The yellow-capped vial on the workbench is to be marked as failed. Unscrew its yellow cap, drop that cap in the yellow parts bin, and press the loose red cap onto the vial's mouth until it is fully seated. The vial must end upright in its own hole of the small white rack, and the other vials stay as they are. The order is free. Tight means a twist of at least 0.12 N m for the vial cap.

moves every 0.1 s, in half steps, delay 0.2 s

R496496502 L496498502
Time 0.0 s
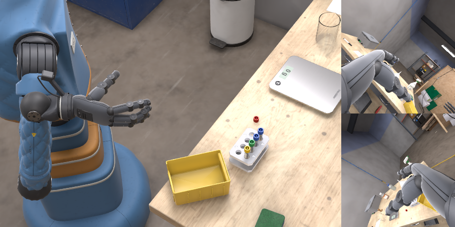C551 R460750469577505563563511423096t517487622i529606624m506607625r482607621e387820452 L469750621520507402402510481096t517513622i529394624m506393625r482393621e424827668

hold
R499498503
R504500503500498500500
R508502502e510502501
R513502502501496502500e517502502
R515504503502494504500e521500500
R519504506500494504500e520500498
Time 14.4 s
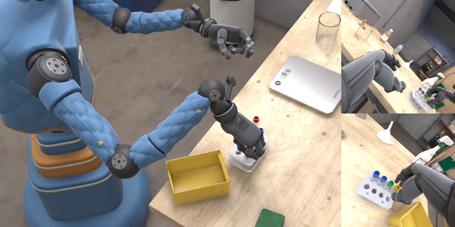C551 R532829479500600500581500441027t517525623i526569624m506568624r487540567e448813462 L532818561518510402402500482046t517484624i526422625m506422625r487460567e433843634

Rt500503500i500496500m500495500
Rt500503500i500496500m500495500
Rt500503500i500496500m500495500
Rt500503500i500496500m500495500
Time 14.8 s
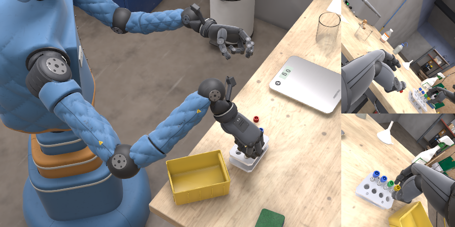C551 R532829479500600500581500441018t517528623i525564624m506562624r487540567e448813462 L532818561518510402402500482046t517484624i526422625m506422625r487460567e433843634

Rt500504500i500496500m500495500
Ri500496500m500495500
Rt500499500i500495500m500500499
Rt500503499i500499500m500498499
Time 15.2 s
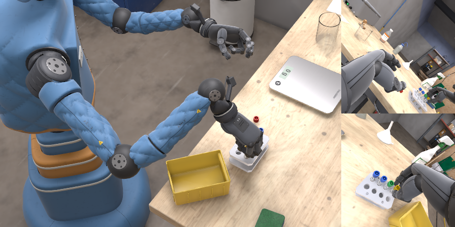C551 R532828479500600500581500441011t517531624i525560625m506557625r487540567e448813462 L532818561518510402402500482046t517484624i526422625m506422625r487460567e433843634

Rt501512497i500497499m500495498r500500498
Rt501516495i500495497m500493497r500500497
Rt501514496r500500497
Ri499493498m500492497r500500497
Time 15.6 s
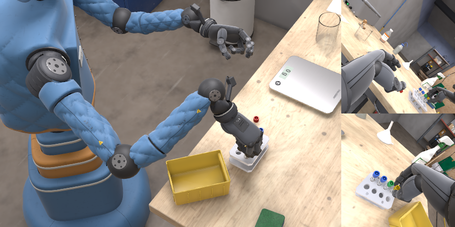C551 R532829479500600500581500441009t517532623i525559625m506556625r487540566e448813462 L532818561518510402402500482046t517484624i526422625m506422625r487460567e433843634

Ri499492498m500493497r500500497
Rr500500497
hold
R496494502r500500497 L497498499
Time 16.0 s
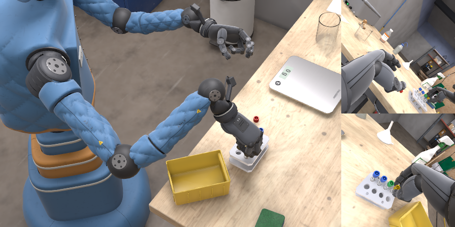C551 R532829479500600500581500441008t517533623i525559625m506555625r487541561e448813462 L532818561518510402402500482046t517484624i526422625m506422625r487460567e433843634

R496478502 L501510493e507492505
R498460501 L505522484e513488511
R499448503r500501498 L507530480e516486512
R497444504 L506534478502500499500e515484508
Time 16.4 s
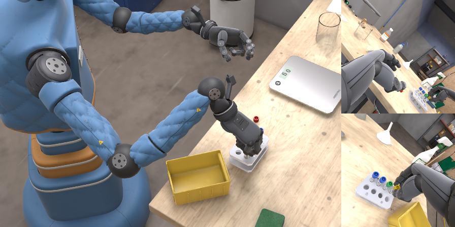C551 R532825479500600500581500441008t517533623i525559625m506555625r487541558e449811462 L533821559518510402402500482046t517484624i526422625m506422625r487460567e434842635

R496440502 L508534477e516480505
R497436504r500502499 L507534476e520476503
R498428513500496500500 L508532473e522472499
R500426525500488500500 L507532471e524468494
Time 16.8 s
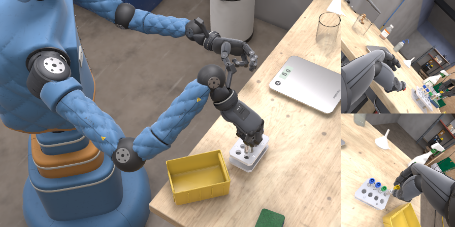C551 R532814479500600500581500441008t517533623i525559625m506555625r487542557e452807463 L535828554518510402402500482046t517484624i526422625m506422625r487460567e436840636

R502450546498478501500 L506530469e527462490
R504480566498470501500 L505526468e528454485
R503498573500466500500 L506520465e530448475
R503502573502464499500 L505516463
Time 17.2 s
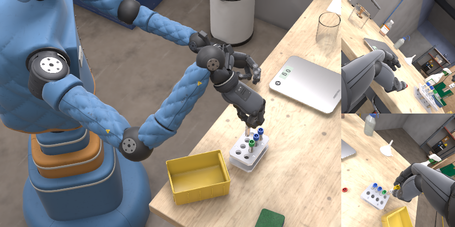C551 R533802486499600500587500451008t517533623i525559625m506555625r486543556e457801468 L537836547518510402402500482046t517484624i526422625m506422625r487460567e441834635

R503504573502464499500 L502510467
R506504574500464500500 L502502478
R504504575500464500500 L497498490
R504504575500464500500 L495496498
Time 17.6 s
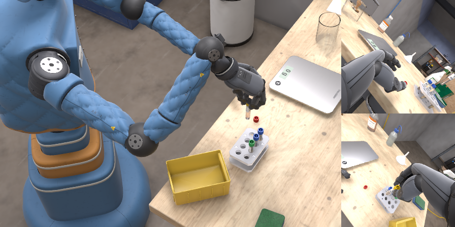C551 R535803502500600500597500476008t517533623i525559625m506555625r486543556e460803472 L539840540518510402402500482046t517484624i526422625m506422625r487460567e446823629

R503504573500466500500
R503504573502466499500
R505504572502464499500
R505506572500464500500
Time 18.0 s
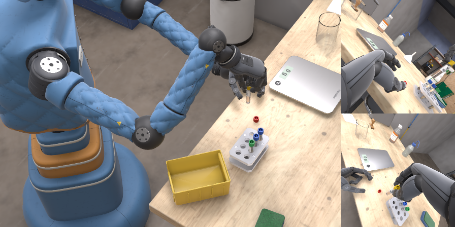C551 R537805518499600499600501503008t517533623i525559625m506555625r486543556e464804479 L540840539518510402402500482046t517484624i526422625m506422625r487460567e447820626

R504512566500468500500
R502520558502474499500
R500532541502482499500
R499542523500488500500
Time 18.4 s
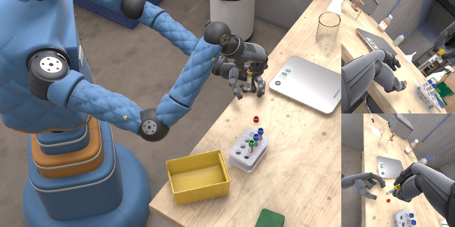C551 R538808533499600499596501528008t517533623i525559625m506555625r486543556e467805486 L540840539518510402402500482046t517484624i526422625m506422625r487460567e447820626

R498548513
R498548505
R496550502
R496548502
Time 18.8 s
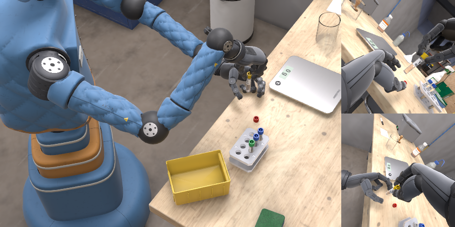C551 R539818538499600500594501535008t517533623i525559625m506555625r486543556e466810487 L539840539518510402402500482046t517484624i526422625m506422625r487460567e447820626

R496540502
R497530499
R497516499
hold
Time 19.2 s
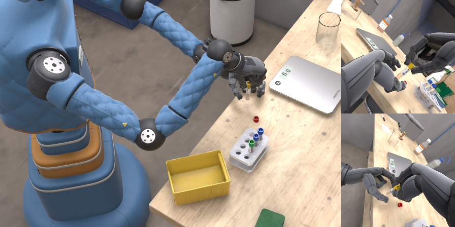C551 R539829538499600500594501535008t517533623i525559625m506555625r486543556e463817486 L539840539518510402402500482046t517484624i526422625m506422625r487460567e447820626

hold
hold
hold
R498500501500498496500
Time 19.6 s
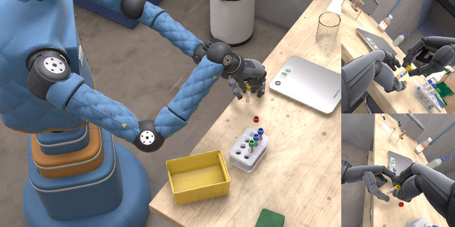C551 R539830538499600500594501535008t517533623i525559625m506555625r486543556e463817485 L539840539518510402402500482046t517484624i526422625m506422625r487460567e447820626

R500504500501498493500
R500504500501500493500
R501502502501500493500
Re497500495
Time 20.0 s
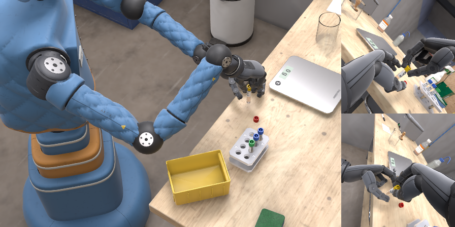C551 R539831537503600500593498536008t517533623i525559625m506555625r486543556e462818485 L539840539518510402402500482046t517484624i526422625m506422625r487460567e447820626

hold
R496498502
hold
hold
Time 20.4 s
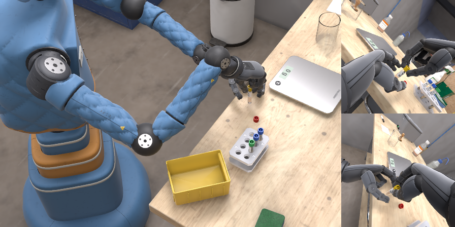C551 R540831537505600500593495536008t517533623i525559625m506555625r486543556e461819483 L539840539518510402402500482046t517484624i526422625m506422625r487460567e447820626

hold
R498498501
R498500501
hold
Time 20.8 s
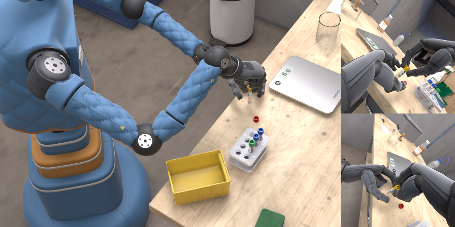C551 R540831537505600500593495536008t517533623i525559625m506555625r486543556e461819483 L539840539518510402402500482046t517484624i526422625m506422625r487460567e447820626

Rt501513496i499492497
Rt502515496i499491497m500493497
Rt502517494i499490496m500492496
Rt502518494i499489496m500491496 Lt500494500i500505500m500505500
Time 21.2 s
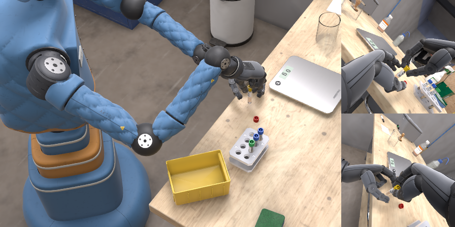C551 R540831537505600500593495536008t517533623i525558625m506555625r486543556e461819483 L539840539518510402402500482046t517484624i526422625m506422625r487460567e447820626

hold
Lt500495500i500505500m500505500
Lt500496500i500505500m500505500
Lt500496500i500505500m500505500
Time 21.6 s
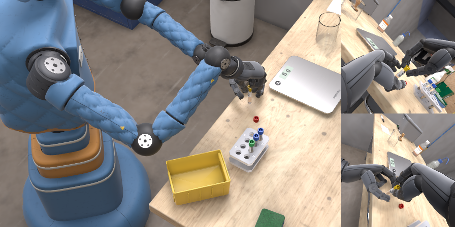C551 R540831537505600500593495536007t517533623i525558624m506555625r486543556e461819483 L539840539518510402402500482036t517479624i526427625m506426625r487460567e447820626

Lt500496500i500505500m500505500
Lt500496500i500505500m500505500
Lt500496500i500505500m500505500
Lt500496500i500505500m500505500
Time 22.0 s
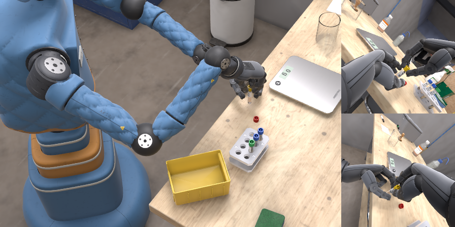C551 R540831537505600500593495536007t517533623i525558624m506555625r486543556e461819483 L539840539518510402402500482026t517475624i525433625m506433625r487460567e447820626

Lt500496500i500505500m500505500
Lt500495500i500505500m500505500
Lt500495500i500505500m500501500
Lt500495500i500500499
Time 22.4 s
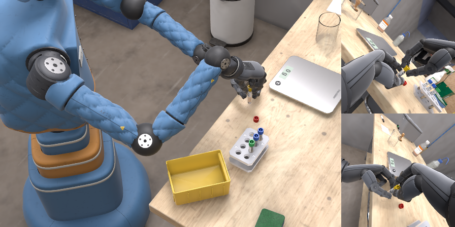C551 R540831537505600500593495536007t517533623i525558624m506555624r486543556e461819483 L539840539518510402402500482014t517469624i525439625m506439625r487460567e447820626

Lt500499499i500501499m500502499
Lt500496499i500504499m500504499r500500499
Lt500493498i499507499m500506498r500500497
Lt501490497i499508498m500507497
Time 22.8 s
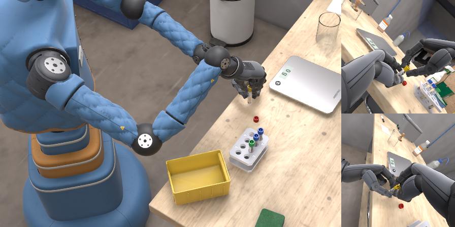C551 R540831537505600500593495536007t517533623i525558624m506555624r486543556e461819483 L539840539518510402402500482011t517467624i525439625m506439625r487460567e447820626

Lr500500497
Lr500500497
Lr500500497
Lm500505498r500500497
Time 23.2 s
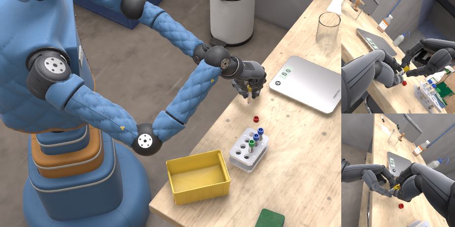C551 R540831537505600500593495536007t517533623i525558624m506555624r486543556e461819483 L539840539518510402402500482009t517466623i525441625m506440625r487460563e447820626

hold
Lr500499497
Rt501509497i500495498m500496498
Rt500501500i500499500m500499500
